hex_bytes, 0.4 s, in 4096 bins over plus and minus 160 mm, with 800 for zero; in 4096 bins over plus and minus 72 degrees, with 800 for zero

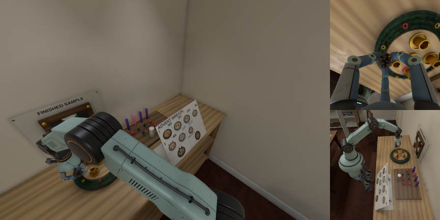R -456 662 330, 0 100 0, 48 0 88, 30, tips 0 -22 147, 19 11 146, -21 13 146. Base. Camera 782, 0 60 80, 100 0 0

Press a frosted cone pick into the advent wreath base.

8097CC96A8007FD7FBE588008037F47EC7EF7F58017F47F2800800800
